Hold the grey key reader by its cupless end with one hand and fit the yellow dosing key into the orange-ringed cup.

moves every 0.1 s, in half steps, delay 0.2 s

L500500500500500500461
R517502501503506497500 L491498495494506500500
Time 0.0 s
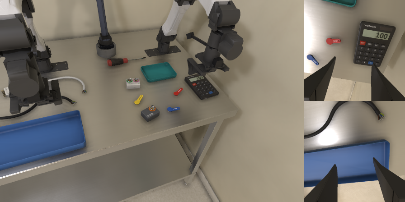C545 R422623363502600501593498537075 L557624418498600499592502538075

R546506505509514492500 L476494485485514503500
R577510505514526486500 L459492481477524502500
R610514503518536481500 L441492477472532502500
R634520506521544478500 L431488470466538503500
R645524505521550476500 L431488468463540503500
R648522504522554474500 L433494467463542503500
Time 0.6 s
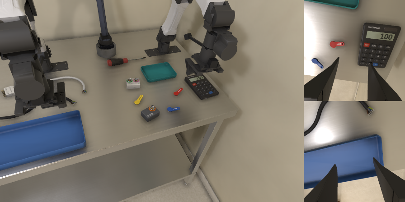C545 R428623362506600502595494531075 L553626418497600497594504533061

R648518504523556472500 L433498467463542503500
R648518504526556475500 L433500467463542503500
R648516507528556476500 L432500466463542503500
R648518510532556477500 L432500466462542502500
R645518515535554480500 L432500466462542502500
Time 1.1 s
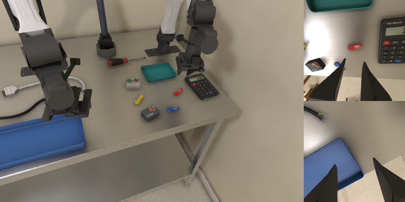C545 R453626363521597510598479501075 L540626415493598482599509508036

R642516518537554481500 L432502466462542502500
R641518519540552484500 L432504466463542503500
R637516524541552485500 L432506466462542505500
R634518527544550488500 L432506466462542505500
R630520531545548490500 L431508468462542505500
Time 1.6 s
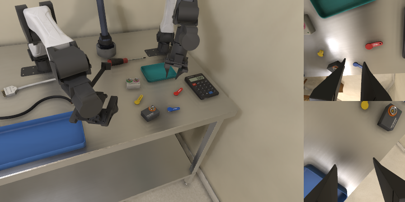C545 R475629366533592520592473471075 L528629412486594469598509484036

R626520533546548492500 L429508466461542503500
R622522535549546494500 L427508465461542503500
R619522535551544496500 L427508465461542503500
R614522533548542496500 L432506466462540505500
R600522530544536498500 L438502468465536504500
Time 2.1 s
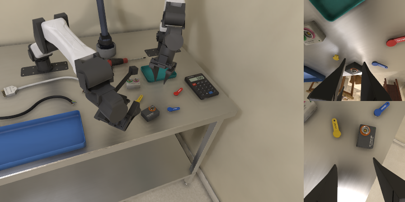C545 R494632373542585532581481444075 L517634410477589460592507462036

R585518527540532499500 L446498471468530504500
R571514518533526499500 L455494475473526504500
R553510511524520497500 L466490479476520503500
hold
hold
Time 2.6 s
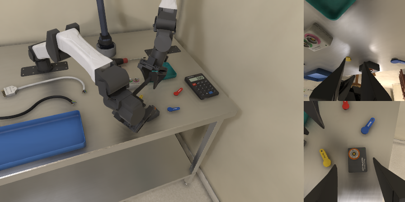C545 R508635378548578541569495428075 L508638407469583454585502447036

R519512503
hold
R504502495505504497500 L488492487494502500500
R487484478504508493500 L483500473497494497500
R473480467503512490500 L474508460500488497500
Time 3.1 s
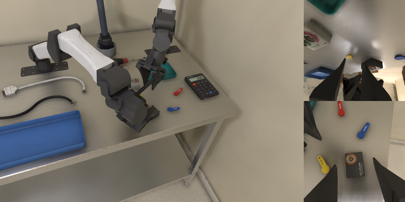C545 R511634378551576541566497425075 L506637405467581452583500444036

R464484462505516491500 L461516444501484496500
R468476457502518488500 L459524440501484496500
R484474460 L464532446500486497500
R504494480496510486500 L476542464500488497500
R517524504501502490500 L489552483503490497500
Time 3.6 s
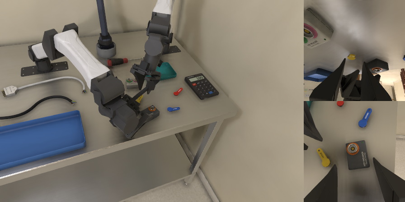C545 R504639375551575543561504421075 L501640400470583453585500447036

R522538514502500494500 L495550491503492497500
R522532514 L495542493
R521526515503498497500 L497536497501496498500
R516524516504498498500
hold
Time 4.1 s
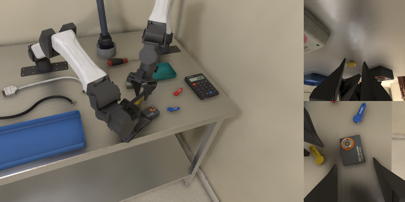C545 R505643374554574541560501420075 L499646398472584453587500450036

hold
R509520508506500500460 L498522506503498500464
R509520508506500500460 L498524506
R509520508506500500460 L498524506504498498500
R508520509506500500460
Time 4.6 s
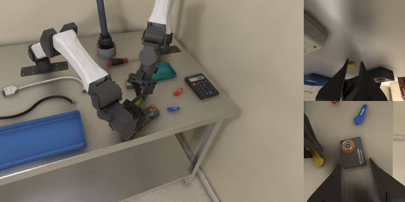C545 R506643375553574541561501420050 L499647397472583452587500450014

R508520509506500500490
R508520509506500500490 L498522506
R508520509506500500490
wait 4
R500526500503500503500 L498476499498498499500
R494532495502500507500 L499434492494496500500
R490538494501502508500 L513406488496490499500
R488544495501502511500 L528390479497484500500
L546412471506476500500
L562456473517468499500
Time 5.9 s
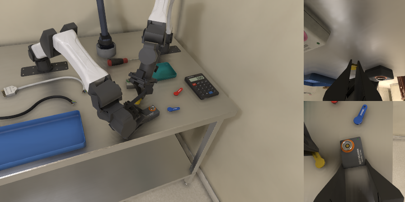C545 R506643374554574541560501420044 L500644397473584453587500451012

L575494482528462498500
R490544499 L573524491534462497500
L561538499534466497500
L546536502527472496500
L532530496514480496500
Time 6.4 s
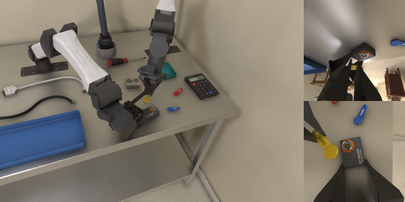C545 R506643374554574541560501420044 L508633389479584451593502463012

R490544499501500511500 L523528488504486495500
L516526487
L514522486
L513520488498492496500
hold
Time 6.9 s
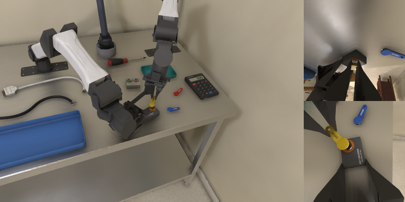C545 R505643374554574541560501420044 L513638389484589457596504472012

hold
L511518496503494497500
L511520499504496495500
L511522499505496494500
L513524500
L511526499
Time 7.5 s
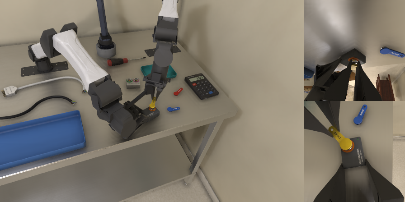C545 R505643374554574541560501420044 L513638388486588456596502473012

hold
L508522494503496497500
L507522488500496497500
L507522485
hold
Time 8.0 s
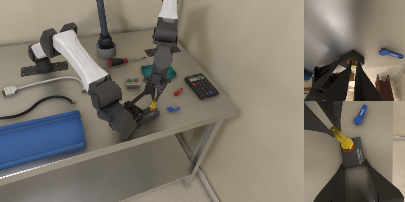C545 R505643374554574541560501420044 L514639388487589456596501473012

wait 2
L498506506503500503500
L489496519506504505500
L487494525508504506500
L488496527510504506500
L490496531510504506500
L490498531
L490498531512504505500
hold
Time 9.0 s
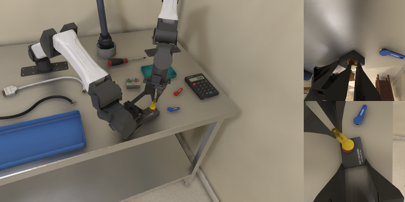C545 R505643374554574541560501420044 L513639388486589456596502473012

L493498530
hold
L494498529
L498496524509502502500
L502494520507500498500
hold
L502496523508500496500
L504496527
L502498528511500496500
hold
hold
L503496524508500496500
L503496521
L505496525
L505498528511500496500
L506498534512500495500
L506500536514500496500
hold
L506500536
L506500536
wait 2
L505498525509500495500
L505496519507500495500
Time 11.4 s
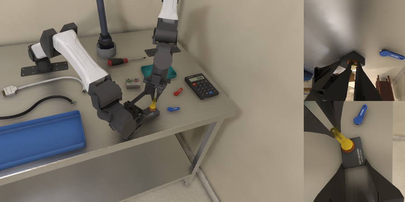C545 R506643374554574541560501420044 L513639389486589457596502473012

L506496521
L506498524509500495500
L508498528
L507500532512500495500
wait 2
L508534540521500494500
L507564550532500493500
L510582569543500489500
L516594587554500485500
L520598600563500485500
L522596610567500483500
L522596610567500483500
L520592606561500483500
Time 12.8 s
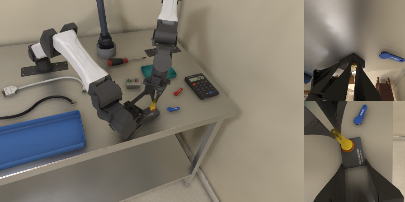C545 R506643374553574541560501420044 L513641389487591460596502473012

L518580588551500486500
L514566567539500488500
L508550546528500492500
L505534528516500493500
L501512511505500497500
